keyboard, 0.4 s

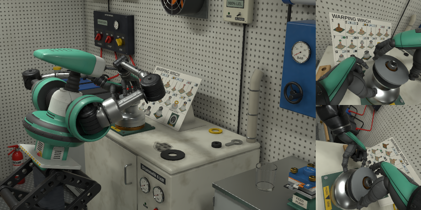R -149 604 2184, 9 100 -1, 26 -2 96, 96, tips 14 -14 122, 21 107 124, 4 108 124, -13 101 122, -28 102 104. L -187 649 2241, 40 70 -60, -82 -2 -57, 44, tips 15 -6 124, 15 -87 125, 7 -43 74, -10 -40 66, -21 -39 60. Base. Camera 1595, 0 29 96, 100 0 0

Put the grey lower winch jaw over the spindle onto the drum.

R> a1 f5 x5 ring 0 -2 0
